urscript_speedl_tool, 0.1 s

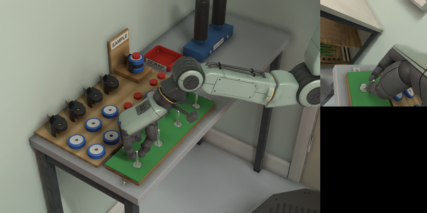R -65 1009 1007, -8 100 -2, -96 -8 -26, 0, tips 19 43 149, 22 67 150, 8 54 76, -13 52 67. Base. Camera 1071, 0 64 77, 100 0 0

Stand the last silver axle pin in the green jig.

speedl(in_tool([0.000, 0.000, 0.000, 0.00, 0.00, 0.00]), a=5)
rq_move(255)
set_thumb([-0.008, -0.014, 0.003])
set_index([-0.003, 0.011, 0.003])
set_middle([0.000, 0.000, 0.000])
set_ring([0.000, 0.000, 0.000])
set_base([0.000, 0.000, 0.00])
